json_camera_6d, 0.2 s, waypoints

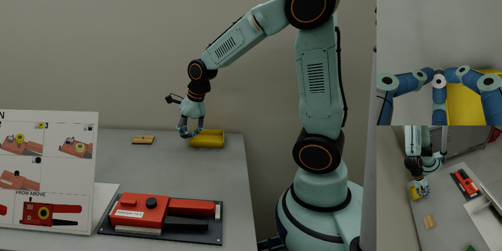R -8 29 938, -22 82 53, 67 -27 69, 12, tips 0 -15 145, 12 7 145, -11 7 144. Camera 508, -3 -90 -44
{"arm": {"position": [-0.008, 0.029, 0.938], "rotation": [-0.706, -0.505, 0.496, 0.674, -0.265, 0.689], "gripper": 0.012, "thumb": [0.000, -0.015, 0.145], "index": [0.012, 0.007, 0.145], "middle": [-0.011, 0.007, 0.144]}}

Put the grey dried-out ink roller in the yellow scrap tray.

{"arm": {"position": [0.038, 0.019, 0.958], "rotation": [-0.723, -0.465, 0.510, 0.674, -0.317, 0.667], "gripper": 0.000, "thumb": [0.000, -0.002, 0.139], "index": [-0.004, -0.003, 0.135], "middle": [0.004, -0.003, 0.135]}}
